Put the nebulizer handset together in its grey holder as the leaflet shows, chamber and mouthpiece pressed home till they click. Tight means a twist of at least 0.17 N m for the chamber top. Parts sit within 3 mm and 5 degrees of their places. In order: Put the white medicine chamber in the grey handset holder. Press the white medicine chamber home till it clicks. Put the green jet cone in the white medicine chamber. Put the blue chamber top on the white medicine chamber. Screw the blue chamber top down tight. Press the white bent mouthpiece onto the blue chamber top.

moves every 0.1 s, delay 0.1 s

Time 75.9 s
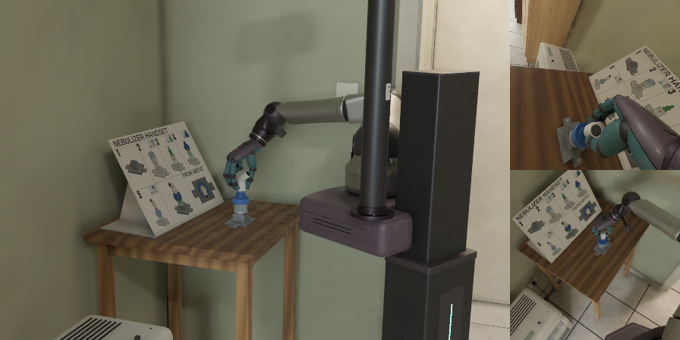C512 R488616741499600499407498462020t515527624i523561626m506563625r490543555l478542550e588552710

hold
hold
R501506499
R501509499
R501512499
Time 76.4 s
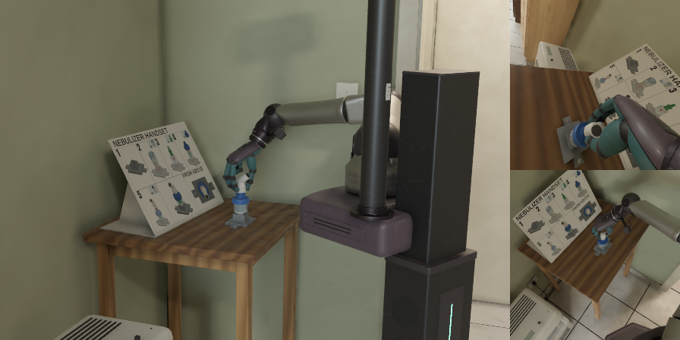C512 R488617741498600499407498463020t515527624i523561626m506563625r490543555l478542550e588552710

R500513499
R501513499
R501511499i498483493
hold
hold
R501508499
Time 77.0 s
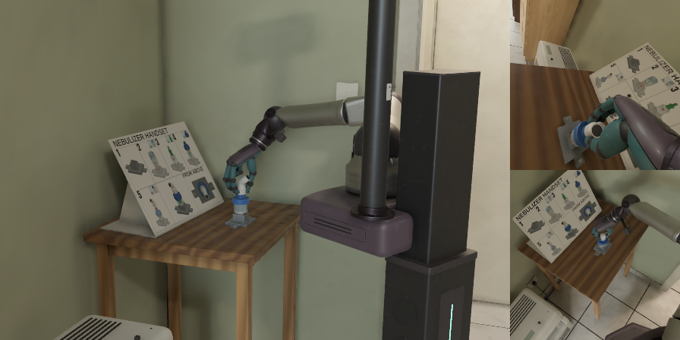C512 R488619741498600499407498463019t515527624i525560625m506562624r490543555l478542550e588553710

R501506498
R501504498
R501502498
hold
R501501498
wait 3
R501500498
